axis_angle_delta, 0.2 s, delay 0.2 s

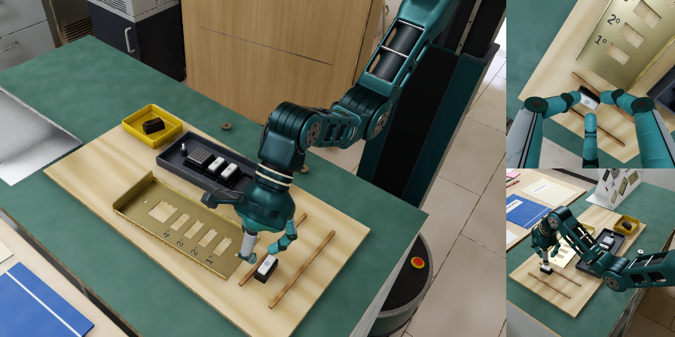R 639 -24 932, 4 -2 -100, -99 -16 -4, 32, tips 0 -24 153, 21 12 153, -21 12 153. Base. Camera 1028 234 1591, -58 -42 -70, -62 78 4

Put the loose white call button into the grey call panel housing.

position: 0.5 1.8 -0.2; rotation: 0.30 0.86 0.40 2.5; gripper: 3.3; thumb: 0.0 0.0 0.0; index: 0.0 0.0 0.0; middle: 0.0 0.0 0.0
